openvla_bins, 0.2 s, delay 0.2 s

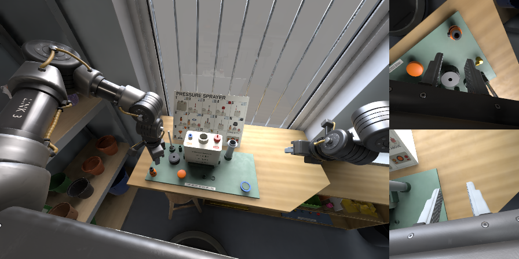R 395 87 540, 9 21 97, 98 13 -12, 42. L -180 132 626, -12 68 72, -54 -66 53, 38. Base. Camera 686, 0 -68 -73

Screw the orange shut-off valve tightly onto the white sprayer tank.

128 128 128 128 128 128 98 120 135 129 131 106 94 88 128 128 128
